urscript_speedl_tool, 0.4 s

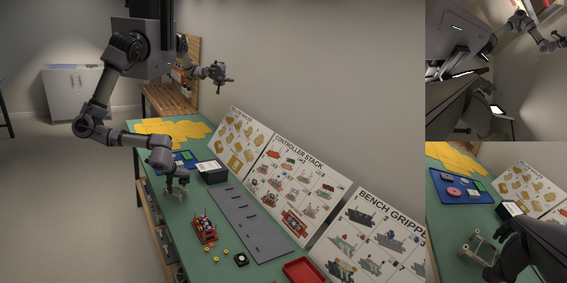R -109 667 884, 1 100 1, 57 -1 82, 59, tips 15 10 125, 24 84 125, 5 85 125, -11 40 66, -27 38 60. L 70 250 1256, 50 -18 -85, 83 39 40, 96, tips 15 12 123, 26 -105 124, 5 -106 125, -16 -106 122, -40 -102 103. Base. Camera 727, 3 44 90, 100 -7 0

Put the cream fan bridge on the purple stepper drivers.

speedl(in_tool([0.022, 0.005, 0.045, 0.00, 0.00, 0.00]), a=5) # right
rq_move(101) # right
set_thumb([0.000, 0.000, 0.000]) # right
set_index([0.000, -0.005, -0.001]) # right
set_middle([0.000, -0.005, 0.000]) # right
set_ring([0.000, 0.000, 0.000]) # right
set_little([0.000, 0.000, 0.000]) # right
speedl(in_tool([0.000, 0.000, 0.000, 0.00, 0.00, 0.00]), a=5) # left
rq_move(0) # left
set_thumb([0.000, 0.000, 0.000]) # left
set_index([0.000, 0.000, 0.000]) # left
set_middle([0.000, 0.000, 0.000]) # left
set_ring([0.000, 0.000, 0.000]) # left
set_little([0.000, 0.000, 0.000]) # left
set_base([0.000, 0.000, 0.000])
